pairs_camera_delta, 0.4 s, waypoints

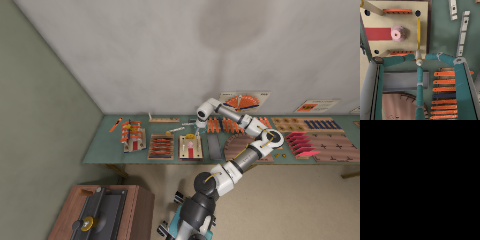R 146 104 969, -1 55 83, 50 -72 48, 30, tips 0 -21 199, 18 11 199, -19 11 199. Base. Head -59 53. Camera 964, 0 -60 -80

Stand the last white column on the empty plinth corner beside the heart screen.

position x=-37 y=-41 z=-24 rotation rx=+0.0 ry=+0.4 rz=+0.1 grip=-1 thumb thumb_x=+0 thumb_y=-1 thumb_z=-1 index index_x=+0 index_y=+0 index_z=+0 middle middle_x=+0 middle_y=-1 middle_z=+0 | base forward=+0 left=+0 turn_left=+0.0 | head pan=+0.1 tilt=+0.0
